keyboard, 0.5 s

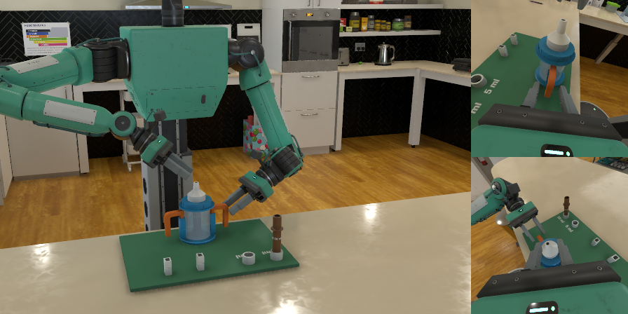R -132 430 1338, 80 59 -9, -12 0 -99, 32. L -17 548 1378, -77 53 -35, -41 0 91, 40. Base. Camera 1515, 0 28 96, 100 0 0

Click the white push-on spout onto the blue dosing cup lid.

R> a53 r36 s22 z49 L> d44 r57 w20 z40
